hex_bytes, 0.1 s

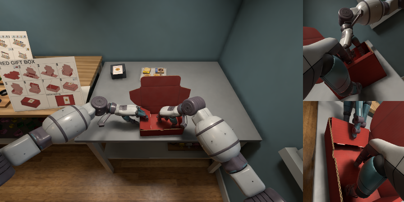R 90 725 472, 0 100 1, -84 0 53, 38, tips 21 18 153, 21 99 155, 9 55 93. L -60 696 474, 55 83 4, -83 55 -4, 32, tips 21 -21 153, 21 -94 154, 9 -54 88. Base. Head 0 48. Camera 749, 0 74 67, 100 0 0

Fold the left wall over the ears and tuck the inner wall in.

800800800800800800AAF8008008008008008008008008007FF7F781E800800800BD9800800800800800800802800815800800800800800
